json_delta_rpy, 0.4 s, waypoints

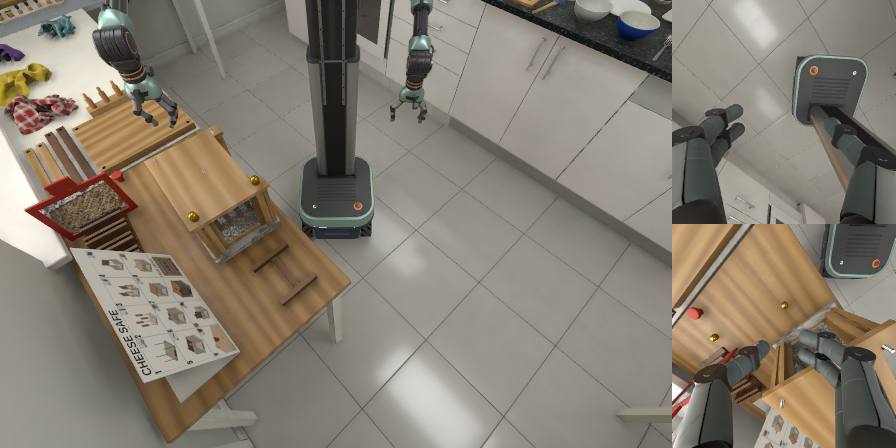R 373 -507 1058, 0 0 -100, -7 100 0, 32, tips 0 -25 146, 12 24 146, -12 24 147. L 114 289 829, 0 0 -100, 1 -100 0, 90, tips 0 54 145, 12 -53 147, -12 -53 147. Base. Camera 1136 29 1734, -51 -2 -86, 0 100 -2

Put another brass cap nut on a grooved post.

{"right": {"position": {"x": -8.9, "y": -2.8, "z": -98.5}, "rotation": {"roll": 0.2, "pitch": 0.0, "yaw": 24.4}, "thumb": {"thumb_x": 0.0, "thumb_y": 0.0, "thumb_z": 0.1}, "index": {"index_x": 0.0, "index_y": 0.5, "index_z": 0.0}, "middle": {"middle_x": 0.0, "middle_y": 0.4, "middle_z": 0.0}}, "left": {"position": {"x": 0.3, "y": 0.0, "z": -0.1}, "rotation": {"roll": 0.0, "pitch": 0.1, "yaw": 0.0}, "thumb": {"thumb_x": 0.0, "thumb_y": 0.0, "thumb_z": 0.8}, "index": {"index_x": 0.0, "index_y": 0.4, "index_z": -0.2}, "middle": {"middle_x": 0.0, "middle_y": -0.4, "middle_z": 0.0}}}
